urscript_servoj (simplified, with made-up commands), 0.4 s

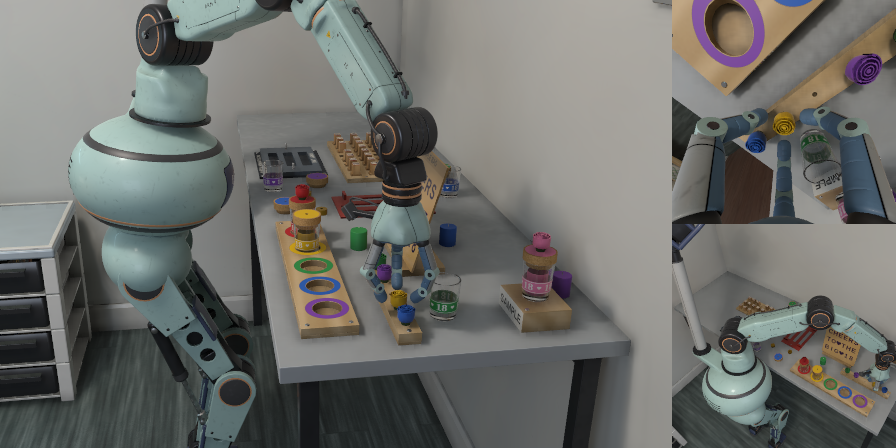R joints 58 61 67 8 49 -82, 319 -544 53, 0 -1 -100, 94 34 0, 42, tips 0 -30 146, 25 15 146, -25 15 146. Torso joints 290. Base. Camera 41 -1600 594, 15 92 -37, 99 -16 1
servoj([1.0043, 1.0610, 1.1638, 0.1350, 0.8489, -1.4382])
rq_move(179)
set_thumb([0.000, -0.030, 0.146])
set_index([0.025, 0.015, 0.146])
set_middle([-0.025, 0.015, 0.146])
set_torso([0.290])
set_base([0.000, 0.000, 0.0000])

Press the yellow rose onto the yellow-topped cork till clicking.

servoj([1.0029, 1.0802, 1.1573, 0.1363, 0.8347, -1.4389])
rq_move(199)
set_thumb([0.000, -0.023, 0.146])
set_index([0.020, 0.012, 0.146])
set_middle([-0.019, 0.011, 0.146])
set_base([0.000, 0.000, 0.0001])
